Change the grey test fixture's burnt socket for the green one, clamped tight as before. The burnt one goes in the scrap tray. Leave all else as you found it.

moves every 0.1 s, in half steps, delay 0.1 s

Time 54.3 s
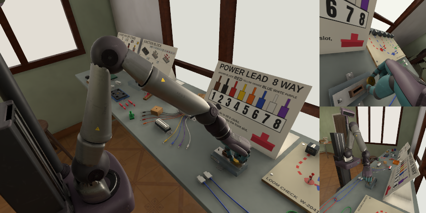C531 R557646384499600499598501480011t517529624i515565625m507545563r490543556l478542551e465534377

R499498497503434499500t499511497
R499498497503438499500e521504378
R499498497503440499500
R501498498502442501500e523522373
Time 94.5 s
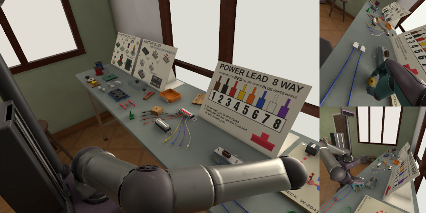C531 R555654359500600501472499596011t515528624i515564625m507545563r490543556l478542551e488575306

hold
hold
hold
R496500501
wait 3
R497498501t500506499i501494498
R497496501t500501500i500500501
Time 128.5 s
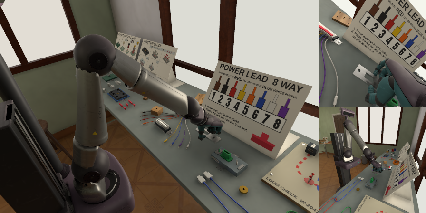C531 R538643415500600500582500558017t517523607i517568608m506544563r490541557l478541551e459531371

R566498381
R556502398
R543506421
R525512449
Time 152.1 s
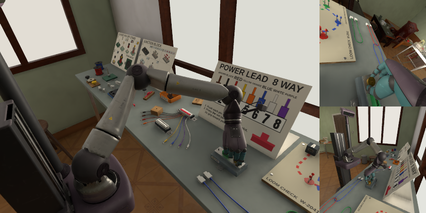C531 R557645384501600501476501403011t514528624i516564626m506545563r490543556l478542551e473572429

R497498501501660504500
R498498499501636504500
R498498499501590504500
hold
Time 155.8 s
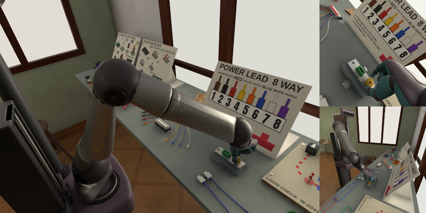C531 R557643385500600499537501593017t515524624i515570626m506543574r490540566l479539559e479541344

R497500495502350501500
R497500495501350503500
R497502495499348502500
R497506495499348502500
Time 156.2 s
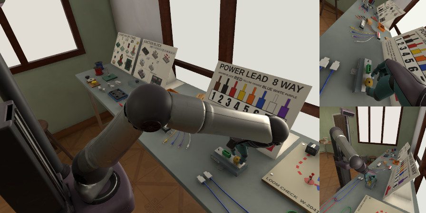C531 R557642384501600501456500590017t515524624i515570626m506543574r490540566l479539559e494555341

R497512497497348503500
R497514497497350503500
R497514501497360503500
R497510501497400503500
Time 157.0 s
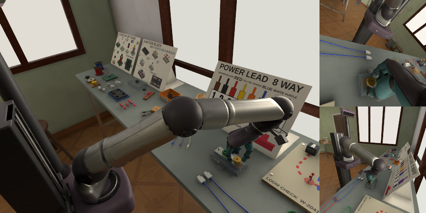C531 R557645384500600501400500505017t515524624i515570626m506543574r490540566l479539559e508569354

hold
Rt500504500i500494499
R498500499500504500500
Rt500504500i500494500
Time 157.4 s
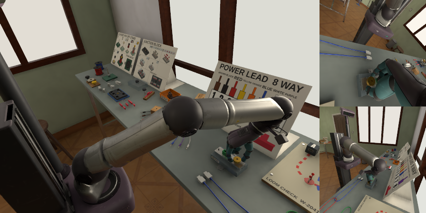C531 R557645384499600500400499504014t516526624i515567625m506543574r490540566l479539559e508569354

R498500499500506500500t500504500i500501500
R498498499500506500500t500503499i501496499
R498498499500508500500t500507498i501491497m500500498r500501498l500500498
R498498499500510500500t501511497i502487497m500500497r500500497
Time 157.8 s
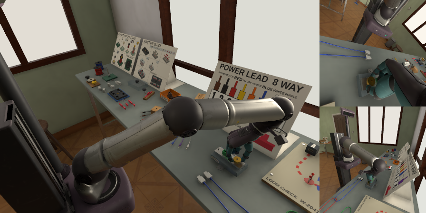C531 R557645384499600500400499508011t515528624i516566625m506543573r490540565l479539559e508569354

R498498499501522498500i501488497m500500497r500500497l501500497
R498500499499560497500t501512497i501488497m500500497r500500497
R498500499501604498500m500500497r500500497l501501498
R498500499500636500500m500500497r500500497l500500498
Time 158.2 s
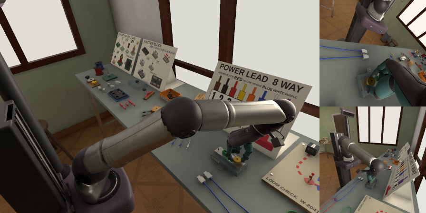C531 R557645384500600500406501535010t515529624i515565625m506543569r490540562l479540556e506567350

R498498499502652501500t502512497m500500497r500500497l500500498e433430440
R498498499502658501500
R498498499502660501500m500500497r500501497l500501498
R498498499502660501500
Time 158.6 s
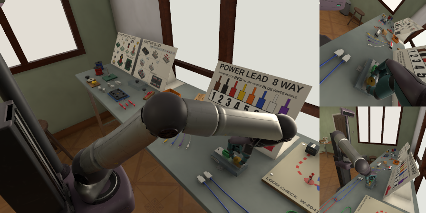C531 R557645384500600499453501588010t515528624i515564625m506543566r490540559l479540554e498558343

R498498499503662499500
R498498499501662498500i502490497m500501498r500501499l500501498
R497500497501658498500
R497500497501642498500
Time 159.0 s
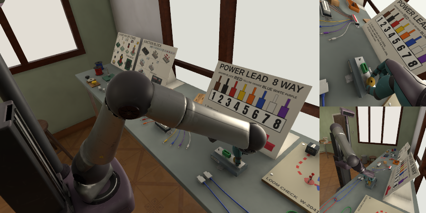C531 R557645384499600500549501587011t515527624i516563625m506544563r490541557l478542551e478541345

R497500497501622498500i501491497m500501500r500501499
R497500497499608497500
R496498499499592497500
R496498499499578497500e467484613
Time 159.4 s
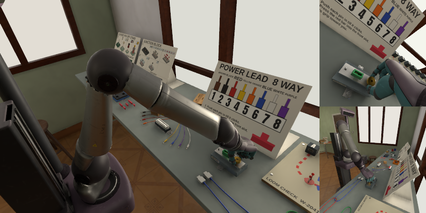C531 R557646384499600500589501546011t514529624i516565625m506545563r490542556l478542551e471535355

R497498501499568497500e472492613
R498498499499564497500
R497498501498562499500e474510626
R497498501498564499500t504511497i501488497r499501500
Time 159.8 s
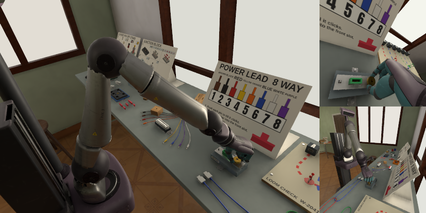C531 R557646384500600501600500509011t515529624i516565625m506545563r490542556l478542551e466533373

R498498499498568499500e472534644
R498498499498574499500e472548651
R500498500498578499500
R500498500496594499500
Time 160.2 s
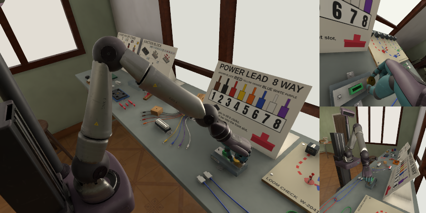C531 R557646384499600501596501471011t516529624i515565625m506545563r490543556l478542551e462537394

R500498500496618499500e488618671
R499496502496640499500
R499496502496652499500t500512497
R499498502496658501500
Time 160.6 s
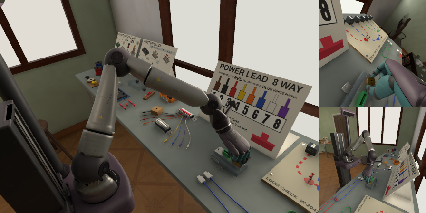C531 R557645384500600501549501413012t516528624i515564625m506545563r489543556l478542551e462559424

R497498501497658501500
R497498501497660501500
R497500501499660502500
R497500501501660504500t504512497i502489497
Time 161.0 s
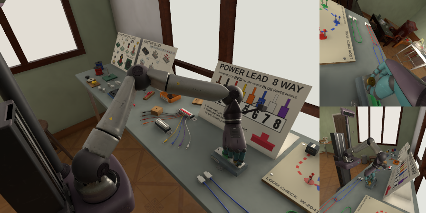C531 R557645384502600500464501407011t514529624i515565625m506545563r489543556l478542551e478576427

R498500499501660504500
R498498499501632504500
R498498499501586504500
hold
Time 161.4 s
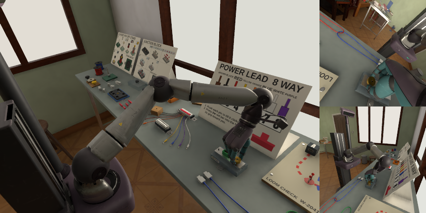C531 R557646384501600499412501452011t515529624i515565625m506545563r489543556l478542551e493582419

hold
hold
hold
hold
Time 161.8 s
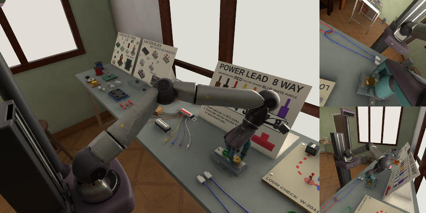C531 R557646384500600499407500463011t516529624i515565625m506545563r489543556l478542551e496583415

R499496497t501506499i501494499
R499494497502492501500t499500500i500500501
R499490497502454501500t500498500i500502500e474496527
R498488499500410500500t500497500i500503500
R497486501500374500500i500502499
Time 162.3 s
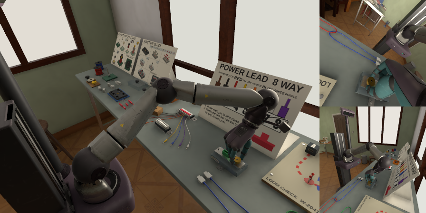C531 R557645384500600500412500452014t516527624i515567626m506545563r489543556l478542551e495583416

R497486501498356499500
R498488499498350499500t500498500i500501500m500499504r500500503l500499501
R496492499497348501500m500498507r500500504l501498505
R496496499497348501500m500498508r501496505l500499504
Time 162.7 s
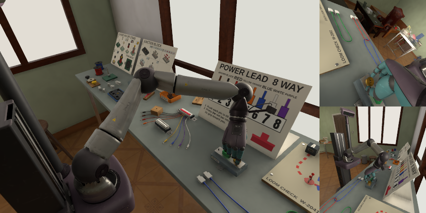C531 R557643384501600501470501405017t516525624i515569625m506544565r490543558l478541551e480576426

R496498499496348499500m500500506r500498505l501499506
R496500499498346499500r500500503
R496502499499348497500m500500502r500501503l501499503
R496502499499360497500m500500502r500500502l500500502
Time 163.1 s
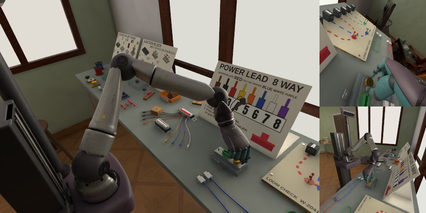C531 R557643384499600501551501414017t515524624i516570626m506544573r490541563l479539558e462559425

R497502501499372497500
R497498501499386496500r500499501e510406335
R499494502501404496500
R497492501501420496500e518448354
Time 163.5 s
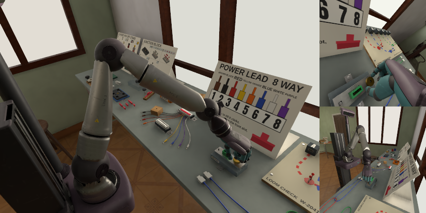C531 R557644384498600500594502467017t515524624i516570626m507543574r490540565l478539560e460541403

R500492500501430496500e519464365
R500492500501434496500e519476372
R501494498501436496500e520486374
R499494497501434498500
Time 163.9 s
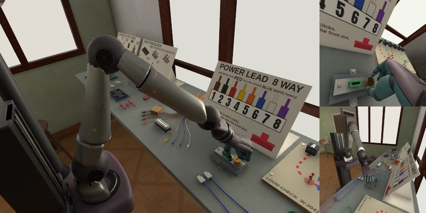C531 R557644384499600500600501506017t515524624i516570626m507543574r490540566l478539560e463534381

R499494497501432498500e523500385
R500494500503432499500
R500494500503426499500
R500494500503404499500
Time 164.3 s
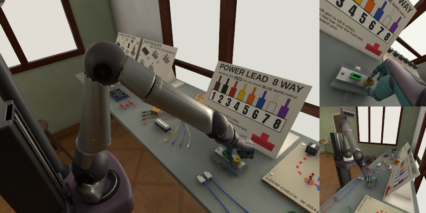C531 R557644384499600499588501547017t515524624i516570626m507543574r490540566l478539560e468534359

R500494500503378499500
R501496498504360499500
R501496498504352501500
R499498496504350501500
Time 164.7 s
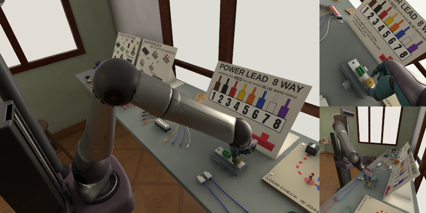C531 R557643385500600499546501589017t515524624i516570626m507543574r490540566l478539560e475539347

R497498495502350501500e602586477
R496500492501350503500
R496502494499348502500
R497506497499348502500
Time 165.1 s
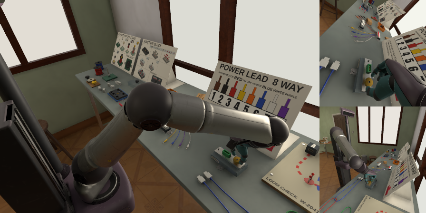C531 R557643384501600500465500594017t515524624i516570626m507543574r490540566l478539560e490551341

R499512497497348501500
R498514499497350503500
R498514499497360503500
R497510501497400503500
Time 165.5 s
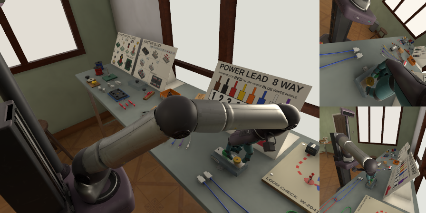C531 R557645384501600501407501537017t515524624i516570626m506543574r490540566l478539560e504564348

R497504501
hold
R498500499497492501500
R498500499
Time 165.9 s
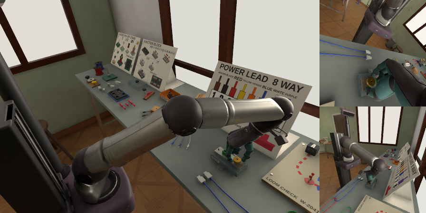C531 R557645384500600501400500505017t515524624i516570626m506543574r490540566l478539560e507568354

hold
Rt500504500i500494500
R498498499498502499500
R498498499500504500500t500504500i500494500
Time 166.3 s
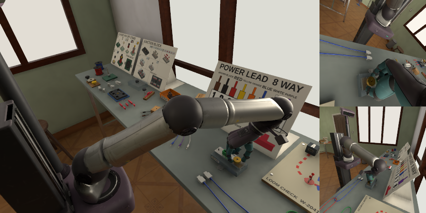C531 R557645384499600500400499504014t516526624i516567626m507543574r490540566l478539560e508569355

R498498499501506498500t499504500i499499499
R498500499501506498500t499503499i500494498
R498500499500506500500t500507498i501489497m500500498r500500498l501500498
R497500501500506500500t501512497i502485496m500500497r500500497
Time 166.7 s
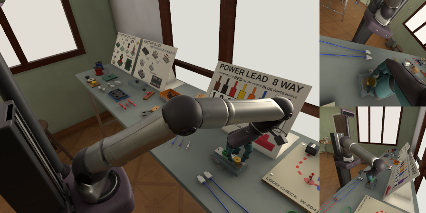C531 R557646384500600500400500507012t515528624i515566625m507544574r490540566l478539559e507568354

R500498500500510500500m500500497r500500497l501500497
R500498500500524500500m500500497r500500497
R498498499500564500500m500500497r500500497l501500498
R498498499500608500500m500500497r500500497l500500498
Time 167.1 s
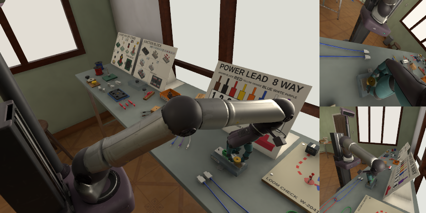C531 R557646384500600500401500516011t515528624i515565625m507544570r490540562l479539556e507568354

R498498499501640498500
R500498500500654500500t502512497m500500497r500501497l500500498
R500498500502658501500
R500498500502660501500m500500497r500501498l500501498
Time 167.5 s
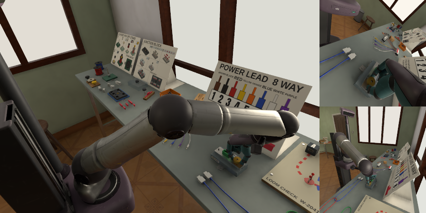C531 R557646384500600499437501578011t515528624i515564625m507544567r490540558l479540554e501561345

R498498499503662499500e395404493
R498498499501662498500m500501497r500501499l500501498
R499498497501662498500
R497498497501656498500
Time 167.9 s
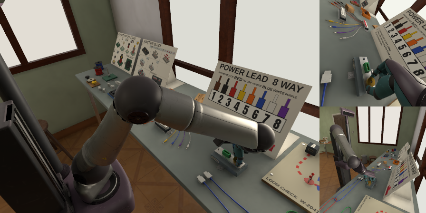C531 R557646384499600500520501598012t515527625i515563625m507545563r490541557l478541552e485547342

R497498495501638498500i502490497r499501499l500501500
R495500496501620498500
R497500497499606497500
R496498499499590497500
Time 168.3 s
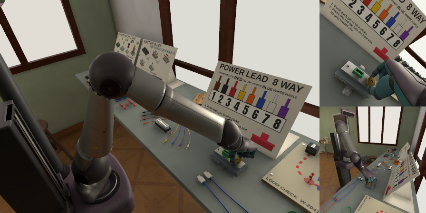C531 R557646384499600500586501550011t514528624i516564625m507545563r490542556l478542551e471535356

R496498499499576497500e468486610
R498498499499566497500
R498500499498562499500e474504618
R497498501498560499500
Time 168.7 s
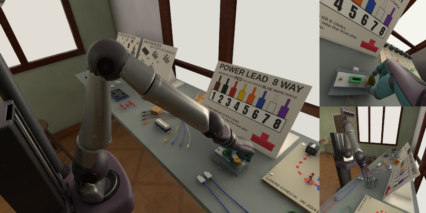C531 R557646384500600501599500516011t514529624i516565625m507545563r490542556l478542551e467533369

R497500501498564499500e474522637
R497500501498570499500
R498498499498574499500t503511497i501487497r500501500e471550653
R498498499496578501500
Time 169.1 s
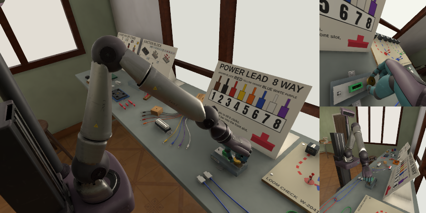C531 R557646384500600502598501480011t514529624i516565625m507545563r490542556l478542551e463536389

R498498499496596501500e478592663
R498498499496620501500
R499498502496640501500
R499498502496652501500
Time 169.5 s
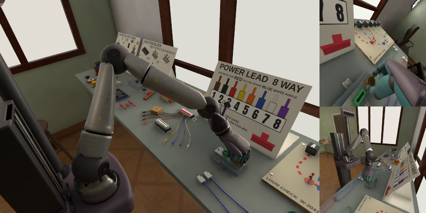C531 R557646384500600502572501431011t516528624i515564626m507545563r490543556l478542551e460548414

R499498502497658501500
R497498503497660501500t503513496
R497500501497660503500
R497500501499660504500
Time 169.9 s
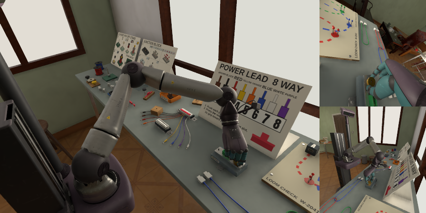C531 R557646384502600501483501402011t515528624i515564626m507545563r490543556l478542551e474574429

R497500501501658504500
R497500501501658504500
R497498501500628506500
R498498499500580506500
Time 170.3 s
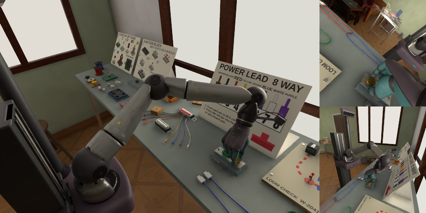C531 R557646384502600500419502441011t516529624i515565626m507545563r490543556l478542551e489581422

R498498499503538505500
hold
Rt502511498i502486496
hold
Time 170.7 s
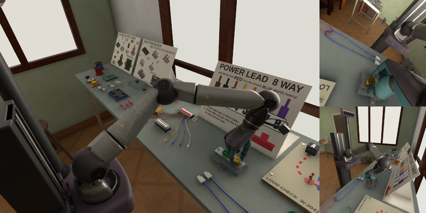C531 R557646384500600500407500463011t516529624i515565626m507545563r490543556l478542551e496584415

Rt501511497i502487496
Rt501505498i501494498
R498496499t500500499i500501500
R498492499500470500500t500498500i500503500e484486511
R498488499500426500500t500496500i500504500e453468533
R497486501500386500500t500496500i500503500
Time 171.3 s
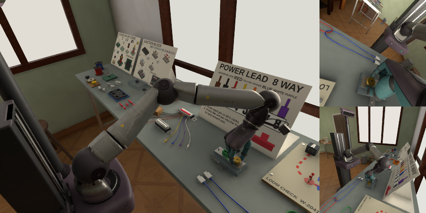C531 R557645384500600500408500460014t516527624i515567626m507545563r490543556l478542551e496583415

R497486501498362499500t500499500i500503500m500500501
R498488499498352499500m500499505r500500503l500500503
R498492499498348499500t500500501m500498507r500498506l501498505
R497494497497348501500t499499501i500499500m499499507r500499503l500499503
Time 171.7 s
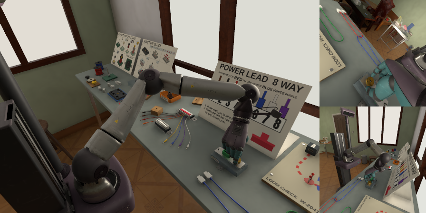C531 R557644384501600501453501412018t516525624i515571626m507544564r490543557l478542552e482574424

R496498499496346501500m499500506r500498505l501498504
R496498499496346499500m500500502
R496500501498346499500m500500502l501499503
R496500499499354497500m500501502r500500502
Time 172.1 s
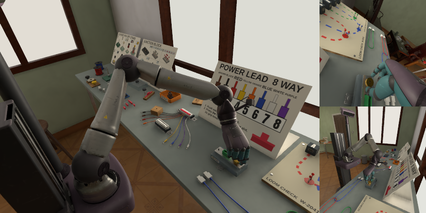C531 R557643384499600501534501406018t515524625i515570626m506543572r490540564l479539557e464559423

R496502501499364497500l500500501
R496500501499378496500l500500501
R497496501501396496500r500500501e514428342
R498494499501416496500
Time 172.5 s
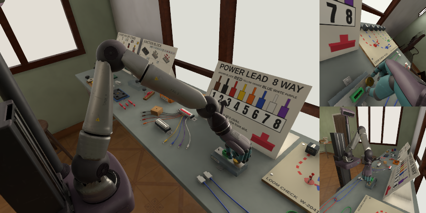C531 R557644384498600500590502456018t515523625i515570626m506544574r490540565l479539559e460541403

R501492498501430496500
R501494498501436496500e520476374
R499494497501438498500
R499494497501438498500
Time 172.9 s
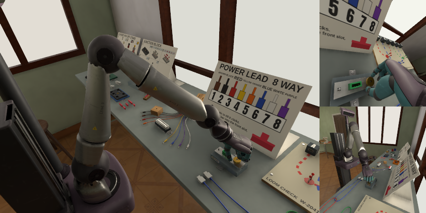C531 R557644384499600500600501498018t515523625i515570626m506544574r490540566l479539560e463534381

R501494498501436498500e523500385
R501494498501434498500
R500496500503434499500e523512411
R500496500503422499500
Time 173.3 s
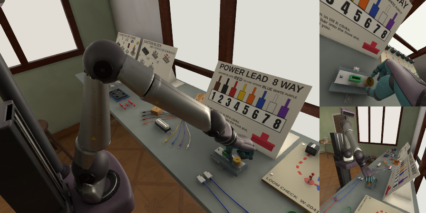C531 R557644384499600499595501533018t515523625i515570626m506544574r490540566l479539560e467533363

R500496500503398499500
R500496500503374499500
R501496498504358499500
R499496496504352501500
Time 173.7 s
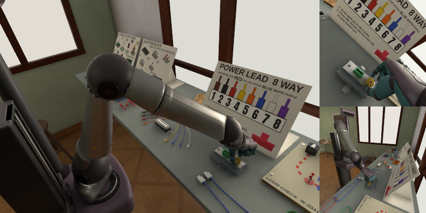C531 R557644384500600499566501575018t515523625i515570626m506544574r490540566l479539560e473537348

R497498495502348501500
R496500494502348501500
R496502494499348502500
R497504495499350502500
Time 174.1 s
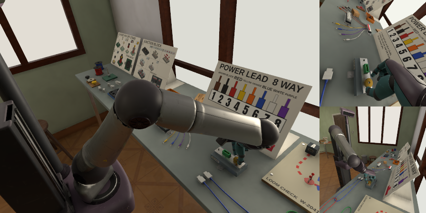C531 R557643385501600500479500598018t515524625i515570626m506544574r490540566l479539560e492553339

R497508495497350501500
R497514495497348503500
R497516497497348503500
R498514499497370503500
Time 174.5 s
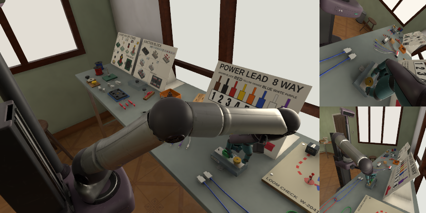C531 R557644384502600501419500559018t515524625i515570626m506544574r490540566l479539560e502564344

R497508501497414503500
hold
R498502499496482501500
hold
